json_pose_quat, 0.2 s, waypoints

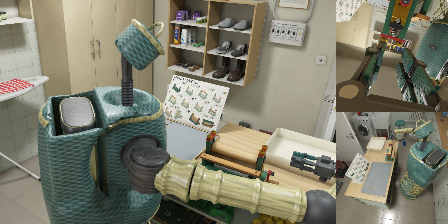R 775 -137 177, -65 76 0, -76 -65 1, 32. Base. Camera -175 -1015 908, 32 85 -41, 94 -34 4
{"arm": {"position": [0.775, -0.137, 0.177], "rotation": [0.293, -0.643, 0.298, 0.642], "gripper": 0.032}, "base": [0.000, 0.000, 0.000]}

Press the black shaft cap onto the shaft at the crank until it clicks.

{"done": true}
